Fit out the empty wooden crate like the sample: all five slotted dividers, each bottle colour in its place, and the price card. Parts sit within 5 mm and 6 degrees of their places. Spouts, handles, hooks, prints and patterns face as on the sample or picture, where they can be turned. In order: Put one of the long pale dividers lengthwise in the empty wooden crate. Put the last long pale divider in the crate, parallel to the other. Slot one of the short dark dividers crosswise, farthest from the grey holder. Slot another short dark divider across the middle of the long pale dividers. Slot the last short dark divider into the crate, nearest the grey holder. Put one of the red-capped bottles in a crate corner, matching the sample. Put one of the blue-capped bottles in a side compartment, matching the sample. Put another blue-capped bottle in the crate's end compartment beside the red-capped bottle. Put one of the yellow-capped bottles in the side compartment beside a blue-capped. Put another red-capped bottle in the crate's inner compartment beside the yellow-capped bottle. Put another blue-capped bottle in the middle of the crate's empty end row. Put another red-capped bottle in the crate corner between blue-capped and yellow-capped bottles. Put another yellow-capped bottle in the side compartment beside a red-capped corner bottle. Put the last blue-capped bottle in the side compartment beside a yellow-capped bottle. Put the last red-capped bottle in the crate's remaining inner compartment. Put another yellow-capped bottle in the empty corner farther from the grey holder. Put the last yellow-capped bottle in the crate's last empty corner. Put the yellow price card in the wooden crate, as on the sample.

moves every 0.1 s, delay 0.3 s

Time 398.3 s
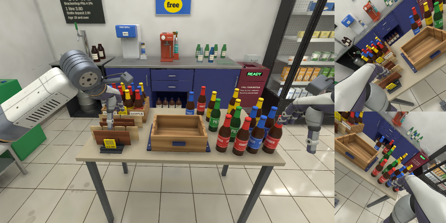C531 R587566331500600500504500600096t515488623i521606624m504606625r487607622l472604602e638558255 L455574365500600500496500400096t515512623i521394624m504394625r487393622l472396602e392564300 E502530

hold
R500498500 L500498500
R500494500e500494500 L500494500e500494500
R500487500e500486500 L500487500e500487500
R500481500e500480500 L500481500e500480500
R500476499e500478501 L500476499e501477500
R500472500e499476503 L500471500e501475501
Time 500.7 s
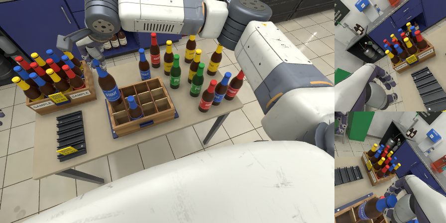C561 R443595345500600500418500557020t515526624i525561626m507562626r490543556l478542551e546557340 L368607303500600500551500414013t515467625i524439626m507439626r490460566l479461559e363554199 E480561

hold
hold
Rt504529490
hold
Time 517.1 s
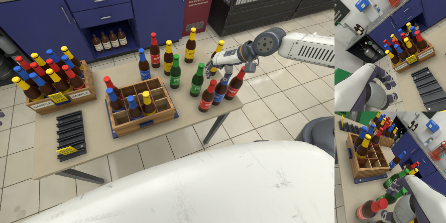C561 R551622358500600500413500549040t515519624i524575625m506575625r490540566l478539560e628550293 L368607303500600500551500414013t515467625i524439626m507439626r490460566l479461559e363554200 E480561

R500522500t501504500i500499500m500499500
R500518500t501512498i500495499m500495498r500501498l501501498
R500513500t500503500i500495500m500495500r500501500l501500500
R500507500500501500500t500502500i500496500m500496500r500500501
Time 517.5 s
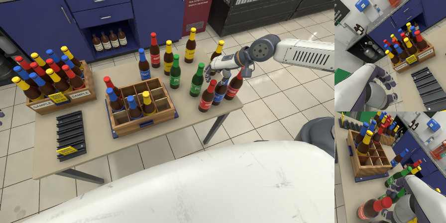C561 R551629358500600500413500549033t515523624i524571625m506571625r490540566l478539560e627551294 L368607303500600500551500414013t515467625i524439626m507439626r490460566l479461559e363554199 E480561

R499504500t500495501i500502501m500497501l500500501
Ri500503500m500496500
R500501500t500498500m500496500
Rt500502500i500498500m500499500
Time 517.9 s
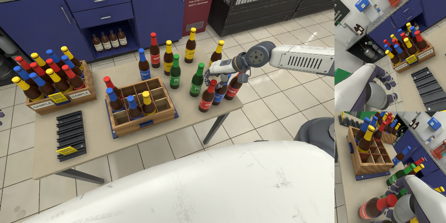C561 R551634358500600500413500549025t515526624i524567625m506567625r490540566l479539560e626553296 L368607303500600500551500414013t515467625i524439626m507439626r490460566l479461559e363554200 E480561

Rt501512498i499493499m500496498r500500498l500500498
Rt501515497i499492499m500495498r500500497
Rt501512497l501500497
Rt501515496i499493498m499491497r500500497
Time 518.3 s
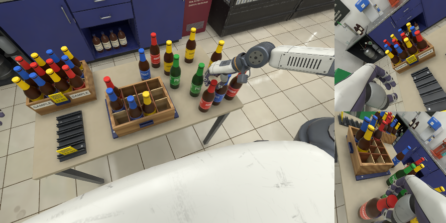C561 R551634358500600500413500549025t515526624i523567625m507565625r490540566l479539559e626553296 L368607303500600500551500414013t515467625i524439626m507439626r490460566l479461559e363554200 E480561

Rt501517495i499492498m499490496r500500497l501501497
Rr500500497
Rt501519495i499491498m500489496r500500497l500500498
Rr500500497l500500498
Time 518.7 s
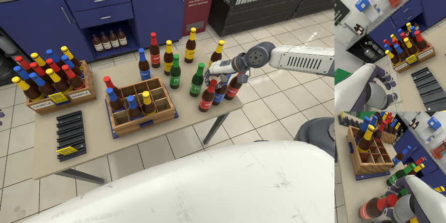C561 R551634358500600500413500549022t515528624i523565625m506564625r490540563l479539557e626553296 L368607303500600500551500414013t515467625i524439626m507439626r490460566l479461559e363554199 E480561

hold
Ri499491497r500501497l500501498
R500499500
R500494500
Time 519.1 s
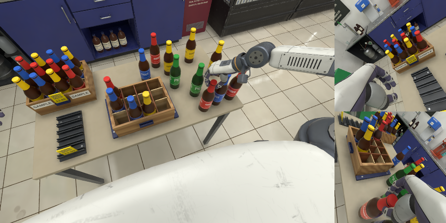C561 R551634358500600500413500549021t515528624i523565625m506564625r490540559l479540553e626553296 L368607303500600500551500414013t515467625i524439626m507439626r490460566l479461559e363554200 E480561

R499486500t501519494r499501499l500501499
R497471501t501521493m499489495
R494458500500501500500t501523492i499490497m499487495r500501499
R486451499500502500500t502526491i498488496m499486494r500502499
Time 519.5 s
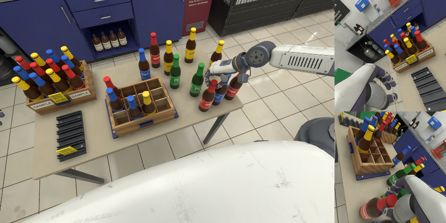C561 R551633358500600499413501549022t515527624i524565625m506564625r490541557l479541552e626553295 L368607303500600500551500414013t515467625i524439626m507439626r490460566l479461559e363554199 E480561

R476451499500502500500t502527490m500485493
R464461499
R454471500500501500500i498487496e485500528
R450482500500502500500e479500534
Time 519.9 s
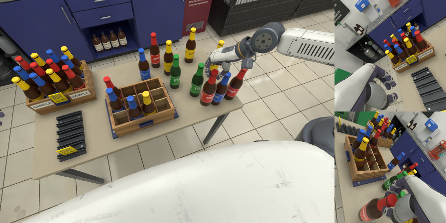C561 R546614358500600500414500551021t515528624i523565625m506564625r490543556l478542551e627550294 L368607303500600500551500414013t515467625i524439626m507439626r490460566l479461559e363554200 E480561

R447487499
R447491498500501500500
R446490498500501500500
R447491498500502500500
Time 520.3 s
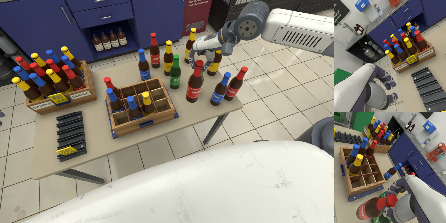C561 R528606358500600500415501553021t516528624i523564625m507564625r490543556l478542551e621551304 L368607302500600500551500414013t515467625i524439626m507439626r490460566l479461559e363554199 E480561

R445490498
R446490499501501501500e456499532
R447490499501501501500e457497528
R450491499500502500500e455498525
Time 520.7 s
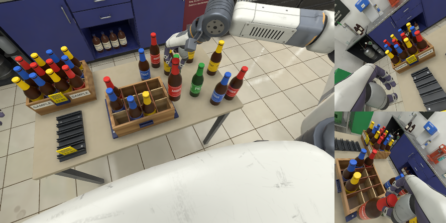C561 R502602357501600499416501554021t516528624i523564625m507564625r490543556l478542551e603553323 L368607303500600500551500414013t515467625i524439626m507439626r490460566l479461559e363554199 E480561

R454493498e456498521
R462499498500501500500
R472505499
R486508499
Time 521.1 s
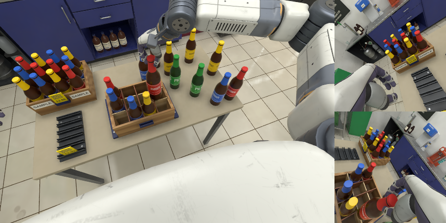C561 R483600357500600499417501556021t516528624i523564625m507564625r490543556l478542551e589552332 L368607303500600500551500414013t515467625i524439626m507439626r490460566l479461559e363554199 E480561

R496508499
R500504499
R501500499500501501500
R500498500
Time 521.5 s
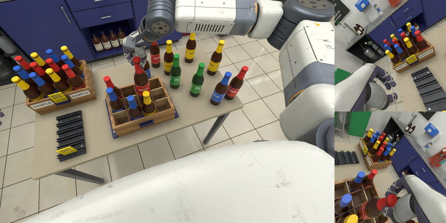C561 R474602357501600499417501556021t516528624i523564625m507564625r490543556l478542551e577553336 L368607303500600500551500414013t515467625i524439626m507439626r490460566l479461559e363554199 E480561

hold
hold
R500503500501499501500
R501509500501499502500
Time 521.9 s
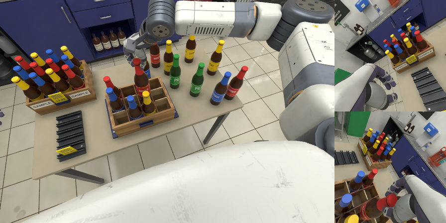C561 R473603357500600499418500557021t516528624i523564625m507564625r490543556l478542551e577554336 L368607303500600500551500414013t515467625i524439626m507439626r490460566l479461559e363554199 E480561

R501516500500499501500
R500521500500497501500t500526490i499488496
R499528500500496500500
R500535499500496500500e499513498
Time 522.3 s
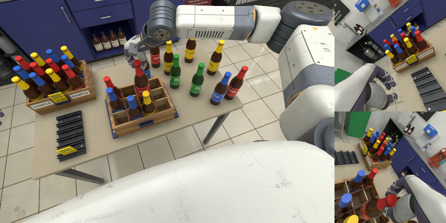C561 R473607357498600500417499556021t516528624i523564625m507564625r490543556l478542551e577557336 L368607303500600500551500414013t515467625i524439626m507439626r490460566l479461559e363554199 E480561

R500538499500497500500
R501535500
R501527499
R500519499t501520494i498492498m499488495
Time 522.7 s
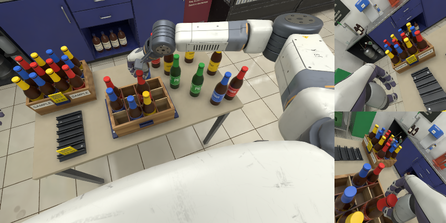C561 R473622357498600500414499552021t515528624i525564625m507564625r490543556l478542551e577563335 L368607303500600500551500414013t515467625i524439626m507439626r490460566l479461559e363554199 E480561

R500510499t500507498i499497499m500496498
R500505499t500499500i500501500m500501500
Rt500497500i500503500m500503500
Rt500495500i500505500m500505500
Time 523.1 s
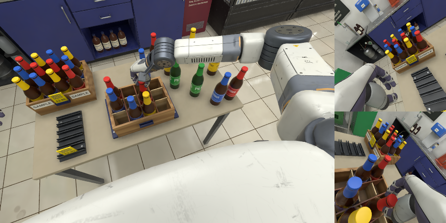C561 R473631357498600500414499552021t515528624i525564625m507564626r490543556l478542551e576568334 L368607303500600500551500414013t515467625i524439626m507439626r490460566l479461559e363554199 E480561

Rt500494500i500507500m500507500r500498504l501498502
Rt500496500i499505500m500507499l501497503
Rt501499500i499502500m499503499r500498507l500498505
Rm499500500r500500504
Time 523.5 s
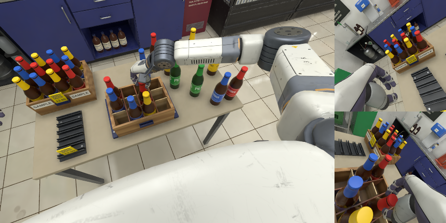C561 R473632357498600500414498552030t514524624i525568625m507569626r490543556l478542551e576569334 L368607303500600500551500414013t515467625i524439626m507439626r490460566l479461559e363554200 E480561

R500496500t501500500i500501500r500500504l500500503
R500488500i500501500
R503475500t500497500i500503500m500502500r500499503l501500502
R507461501r500500502
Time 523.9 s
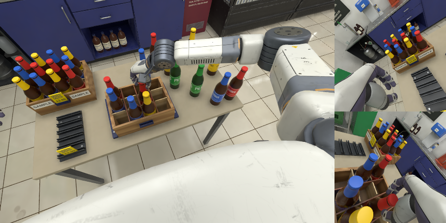C561 R473632357498600500414498552036t515522624i524572625m506573625r490541563l478539556e576569334 L368607303500600500551500414013t515467625i524439626m507439626r490460566l479461559e363554200 E480561

R521462503r500500502l500500502e521477497
R539477505500499500500e536480489
R552493506l500500501
R557499507
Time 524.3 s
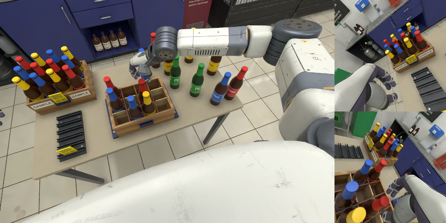C561 R476620358498600500414498551040t515519624i524575625m506574625r490540566l479539558e579564335 L368607303500600500551500414013t515467625i524439626m507439626r490460566l479461559e363554199 E480561

R556501507
R555502508500499499500
R554502507
R555502507
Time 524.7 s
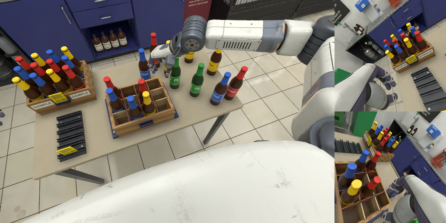C561 R497616360498600500414498551041t515519624i524575625m506575625r490541566l479539560e596558327 L368607303500600500551500414013t515467625i524439626m507439626r490460566l479461559e362554199 E480561

R556501508499500499500
R556501508
R556502507
R556502507500499499500
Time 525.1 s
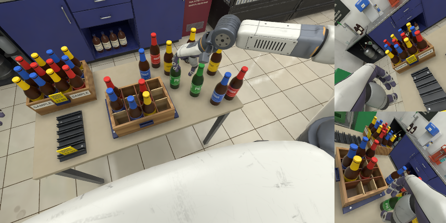C561 R521617363499600500413499550041t515519624i524575625m506575625r490541566l479539560e612556315 L368607303500600500551500414013t515467625i524439626m507439626r490460566l479461559e363554200 E480561

R555503507
R555505507
R550508507
R544510506
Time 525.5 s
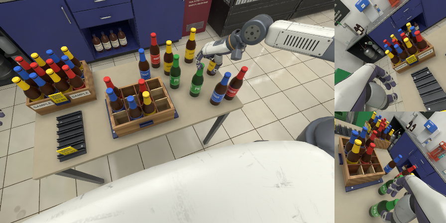C561 R544617366499600500413499550041t515519624i524575625m506575625r490541566l479539560e623553302 L368607303500600500551500414013t515467625i524439626m507439626r490460566l479461559e363554200 E480561

R532509504500499499500
R521507503
R511504502
hold
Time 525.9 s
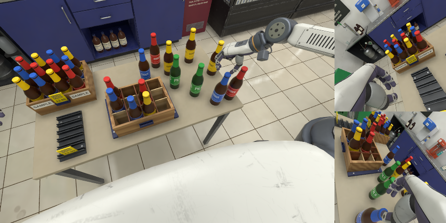C561 R566621369500600500413500549041t515519624i524575625m506575625r490541566l479539560e628550292 L368607303500600500551500414013t515467625i524439626m507439626r490460566l479461559e363554200 E480561

hold
R500500500
hold
R500504500t500501500i500499500
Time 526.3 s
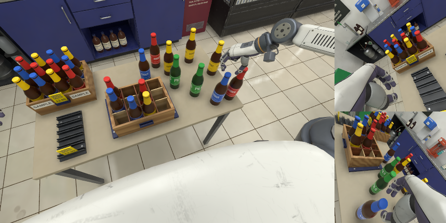C561 R569622369500600500413500549041t515519624i524575625m506575625r490541566l479539560e628550292 L368607303500600500551500414013t515467625i524439626m507439626r490460566l479461559e363554200 E480561

R499512500
R499519500t500505500i500495500m500495500
R500522501t500503500i500499500m500498500
R500520500t501510498i499496499m500495498r500500498l500500498
R500515500t500504500i500495500m500495500r500499500l501500500
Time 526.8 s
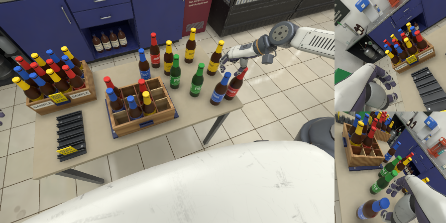C561 R569626369500600500413500549040t515519624i524574625m506574625r490541566l479539560e628550293 L368607303500600500551500414013t515467625i524439626m507439626r490460566l479461559e363554200 E480561

R500510500i500496500
R500505500t499495501i500497501m500497501r500500501l500500501
R500502500i500496500m500495500
R500501500t500497500i500495500m500495500
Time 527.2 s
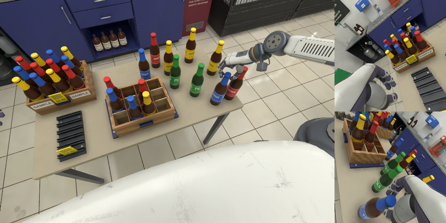C561 R569633369500600500413500549027t516526624i523569625m506568625r490540566l479539559e627552295 L368607303500600500551500414013t515467625i524439626m507439626r490460566l479461559e363554199 E480561

Rt500499500i500495500m500495500
Ri500495500m500501500
Rt500505499i500498499m500498499
Rt501516497i499494498m500493497r500500498l501500498
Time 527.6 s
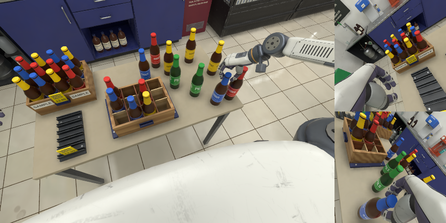C561 R569634370500600500413500549027t515522624i524564625m506563625r490540566l478539560e627553295 L368607303500600500551500414013t515467625i524439626m507439626r490460566l479461559e363554200 E480561

Rt502522495i499492497m500490496r500500497
R500497500500501500500t501516496m500492497l501500497
R500490500500502500500t501517495i498490496m500491496r500500497
R499477500500504500500t501519495m499490496r500500497l501500497
R497462500500508500500t502522493i498488496m499489495r500500497
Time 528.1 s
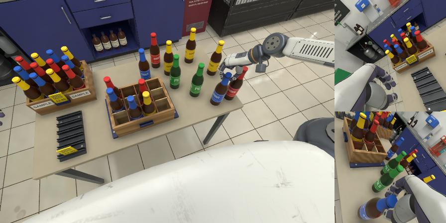C561 R569634369500600500413500549021t515526624i524563625m506562625r490540564l479539558e627553295 L368607303500600500551500414013t515467625i524439626m507439626r490460566l479461559e363554199 E480561

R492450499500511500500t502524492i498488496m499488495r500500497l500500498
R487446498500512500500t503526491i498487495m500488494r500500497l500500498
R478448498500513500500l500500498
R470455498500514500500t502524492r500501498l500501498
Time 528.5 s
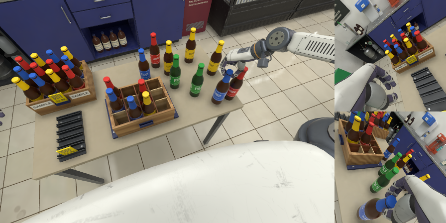C561 R568626369500600499416501555021t515526624i524562625m506561625r490540561l480539555e628550292 L368607302500600500551500414013t515467625i524439626m507439626r490460566l479461559e362554199 E480561

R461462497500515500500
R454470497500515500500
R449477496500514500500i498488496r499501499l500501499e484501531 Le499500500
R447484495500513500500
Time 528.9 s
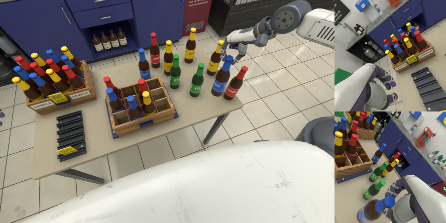C561 R560605369500600500428501569020t515526624i524562625m506561625r491540558l479539553e629548290 L368607303500600500551500414013t515467625i524439626m507439626r490460566l479461559e363554200 E480561

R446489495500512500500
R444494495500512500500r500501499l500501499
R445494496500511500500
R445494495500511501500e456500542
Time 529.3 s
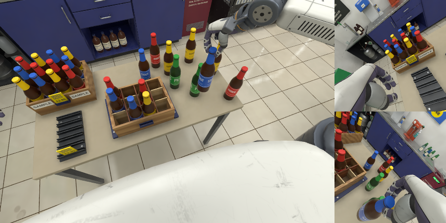C561 R540596367501600500443500582020t515526624i524562625m506561625r490541557l479541551e623549302 L368607303500600500551500414013t515467625i524439626m507439626r490460566l479461559e363554199 E480561

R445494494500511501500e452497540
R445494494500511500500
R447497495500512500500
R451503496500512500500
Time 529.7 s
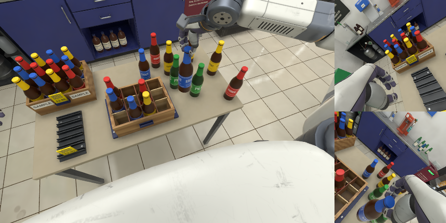C561 R516594365500600500458500591020t515526624i524562625m506561625r490542556l478542551e607551320 L368607303500600500551500414013t515467625i524439626m507439626r490460566l479461559e363554199 E480561

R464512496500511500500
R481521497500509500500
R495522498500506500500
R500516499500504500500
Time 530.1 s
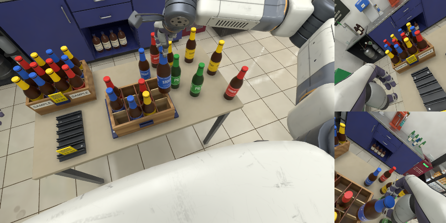C561 R492594363500600500475500597020t515526624i524562625m506561625r490542556l478542551e581551335 L368607303500600500551500414013t515467625i524439626m507439626r490460566l479461559e363554199 E480561

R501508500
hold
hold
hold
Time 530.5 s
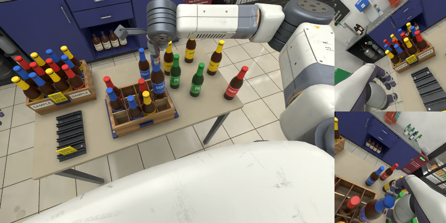C561 R489602363500600500483500599020t515526624i525562625m506561625r490542556l478542551e577555336 L368607303500600500551500414013t515467625i524439626m507439626r490460566l479461559e363554199 E480561

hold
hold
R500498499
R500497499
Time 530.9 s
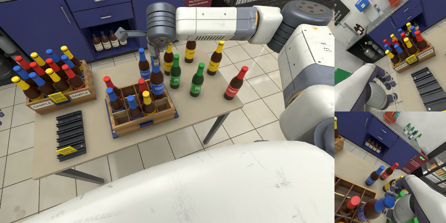C561 R489603363500600500484500599020t515526624i524562625m506561625r490542556l478542551e577556336 L368607303500600500551500414013t515467625i524439626m507439626r490460566l479461559e363554199 E480561

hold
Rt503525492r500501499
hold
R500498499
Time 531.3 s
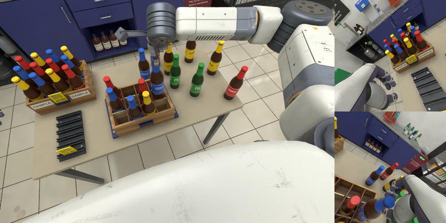C561 R489603363500600500484500599020t515526624i524562625m506561625r490542556l478542551e577556336 L368607303500600500551500414013t515467625i524439626m507439626r490460566l479461559e363554199 E480561

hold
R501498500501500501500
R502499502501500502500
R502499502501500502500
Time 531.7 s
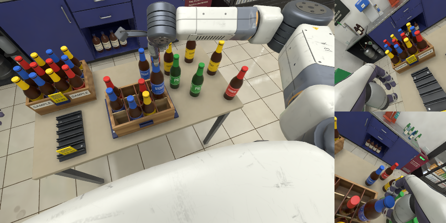C561 R489603363500600500484500599020t516527624i525562625m506561625r490543556l478542550e577555336 L368607303500600500551500414013t515467625i524439626m507439626r490460566l479461559e363554199 E480561

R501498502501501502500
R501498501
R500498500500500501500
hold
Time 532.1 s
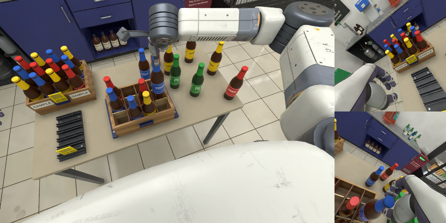C561 R490603364498600501484499599020t516527624i525562625m506561625r490543556l478542550e579556336 L368607303500600500551500414013t515467625i524439626m507439626r490460566l479461559e363554199 E480561

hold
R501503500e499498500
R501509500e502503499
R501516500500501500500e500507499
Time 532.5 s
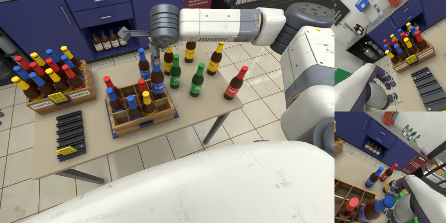C561 R490603364497600501484498599020t516527624i525562625m506561625r490543556l478542550e579556335 L368607303500600500551500414013t515467625i524439626m507439626r490460566l479461559e363554199 E480561

R500522500e499510499
R500529500500501500500e497512499
R500534500e498516498
R500535499500501500500e497516498
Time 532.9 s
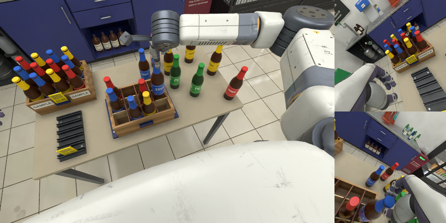C561 R490608364497600501485498599020t516527624i525562625m506561625r490543556l478542550e580558335 L368607303500600500551500414013t515467625i524439626m507439626r490460566l479461559e363554199 E480561

R500531499e498513498
R500523499
R500516499t501519494i498490497m499490495
R499509497t500507499i499497499m500497499
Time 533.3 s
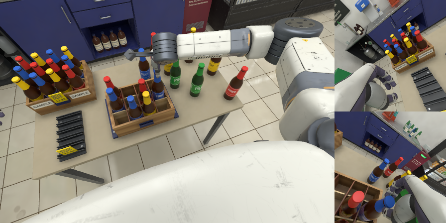C561 R490622364497600501486499599020t516527624i525562625m506561625r490543556l478542550e579564334 L368607303500600500551500414013t515467625i524439626m507439626r490460566l479461559e363554199 E480561

R499504497t500499500i500501500m500501500
R500504497t500497500i500503500m501504500
Rt500496499i500505500m500506500
Rt500494500i500509500m500511500r500498504l500499503
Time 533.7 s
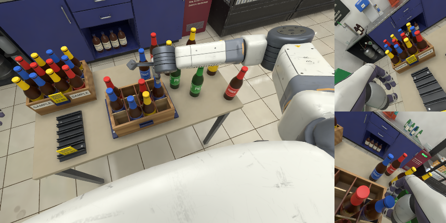C561 R490629364496600501486498599021t515525624i524562625m506561625r490543556l478542550e577568334 L368607303500600500551500414013t515467625i524439626m507439626r490460566l479461559e363554200 E480561

Rt500497500i499508500r500499503
R500499500m500505500r500498507l501498506
R500492500r500499504l500499503
R501484500t500499500i500502500m500502500
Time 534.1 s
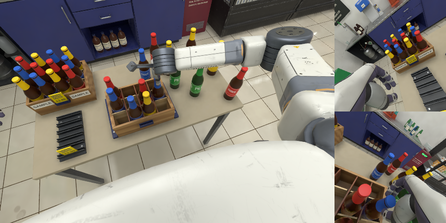C561 R490630363497600501486498599031t515522624i525567625m506568625r490542556l478542551e577568334 L368607303500600500551500414013t515467625i524439626m507439626r490460566l479461559e363554199 E480561

R505471501r500500502l500500502
R512463502
R528471504r500500502e527480493
R544485506r500500502l500500502
